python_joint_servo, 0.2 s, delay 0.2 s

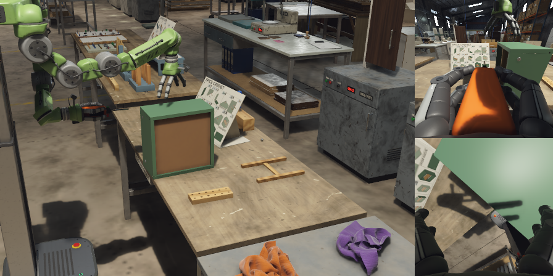R joints -10 42 43 27 122 146 -97, 652 -92 339, 0 1 -100, -66 -75 0, 126, tips 18 -98 130, 18 98 132, -18 96 132, -18 -98 132. L joints -91 -50 69 63 54 118 -33, 328 -38 269, 99 9 -5, 9 -100 -2, 34, tips 18 26 146, 18 -24 146, -18 -25 146, -18 26 146. Torso joints 829. Base. Camera 116 -2129 988, 30 87 -39, 94 -33 0
right.servo_j([-0.180, 0.734, 0.748, 0.473, 2.125, 2.552, -1.697])
right.gripper.move(0.126)
right.move_thumb(0.018, -0.098, 0.130)
right.move_index(0.018, 0.098, 0.132)
right.move_middle(-0.018, 0.096, 0.132)
right.move_ring(-0.018, -0.098, 0.132)
left.servo_j([-1.586, -0.873, 1.212, 1.094, 0.943, 2.057, -0.571])
left.gripper.move(0.034)
left.move_thumb(0.018, 0.026, 0.146)
left.move_index(0.018, -0.024, 0.146)
left.move_middle(-0.018, -0.025, 0.146)
left.move_ring(-0.018, 0.026, 0.146)
torso.move(0.829)
base.move(0.000, 0.000, 0.000)

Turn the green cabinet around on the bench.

right.servo_j([-0.152, 0.723, 0.704, 0.554, 2.066, 2.622, -1.368])
right.move_thumb(0.018, -0.097, 0.130)
right.move_index(0.018, 0.098, 0.131)
right.move_middle(-0.018, 0.098, 0.131)
right.move_ring(-0.018, -0.098, 0.131)
left.servo_j([-1.587, -0.874, 1.213, 1.096, 0.945, 2.057, -0.573])
left.gripper.move(0.019)
left.move_thumb(0.018, -0.005, 0.132)
left.move_index(0.019, 0.018, 0.124)
left.move_middle(-0.017, 0.018, 0.123)
left.move_ring(-0.017, -0.018, 0.121)
